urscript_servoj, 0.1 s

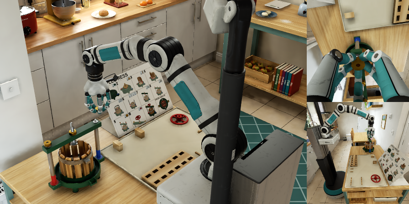R joints -1 41 73 0 66 -117, 707 14 313, 0 -1 -100, -47 88 0, 22, tips 0 -20 146, 18 -6 146, 11 16 147, -10 16 146, -17 -5 146. Torso joints 864. Base. Camera -503 912 1251, 60 -61 -52, -72 -70 0
servoj([-0.0213, 0.7111, 1.2737, -0.0043, 1.1586, -2.0337])
rq_move(219)
set_thumb([0.000, -0.020, 0.146])
set_index([0.018, -0.006, 0.146])
set_middle([0.011, 0.016, 0.147])
set_ring([-0.010, 0.016, 0.146])
set_little([-0.017, -0.005, 0.146])
set_torso([0.864])
set_base([0.000, 0.000, 0.0000])

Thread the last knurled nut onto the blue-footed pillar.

servoj([-0.0498, 0.7332, 1.2594, 0.0000, 1.1460, -2.0951])
rq_move(243)
set_thumb([0.000, 0.001, 0.133])
set_index([-0.010, 0.003, 0.127])
set_middle([-0.005, -0.012, 0.126])
set_ring([0.004, -0.007, 0.129])
set_little([0.009, 0.006, 0.128])
set_base([0.000, 0.000, 0.0001])
